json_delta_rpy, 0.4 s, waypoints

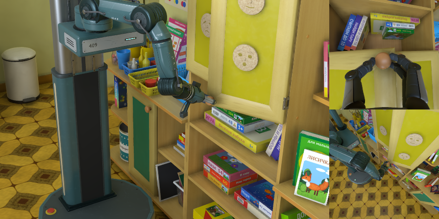R 462 264 911, -20 84 -50, -97 -24 0, 22, tips 0 -23 122, 10 17 121, -10 11 122. Camera 1859 -771 1704, -77 47 -43, 52 86 1

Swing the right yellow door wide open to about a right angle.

{"arm": {"position": {"x": 17.4, "y": -24.3, "z": -0.1}, "rotation": {"roll": -0.1, "pitch": 0.1, "yaw": 3.1}, "grip": 0.07, "thumb": {"thumb_x": 0.0, "thumb_y": 22.3, "thumb_z": -8.9}, "index": {"index_x": 0.0, "index_y": -15.5, "index_z": -5.4}, "middle": {"middle_x": 0.0, "middle_y": -15.5, "middle_z": -7.1}}}
